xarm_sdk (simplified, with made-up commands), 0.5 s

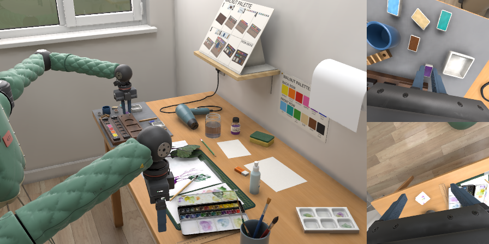R 608 -607 191, 0 0 -100, 0 100 0, 110. L 635 465 27, 0 0 -100, 98 19 0, 18. Base. Camera 483 -1450 857, 21 88 -43, 97 -24 -2
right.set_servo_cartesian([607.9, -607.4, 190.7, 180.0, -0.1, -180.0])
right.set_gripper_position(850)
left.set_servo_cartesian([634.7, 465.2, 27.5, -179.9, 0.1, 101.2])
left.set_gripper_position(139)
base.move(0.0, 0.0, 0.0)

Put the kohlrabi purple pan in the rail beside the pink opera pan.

right.set_servo_cartesian([607.9, -607.3, 190.8, 179.9, -0.1, -180.0])
left.set_servo_cartesian([614.7, 437.8, 76.7, -179.9, 0.1, 100.7])
left.set_gripper_position(0)
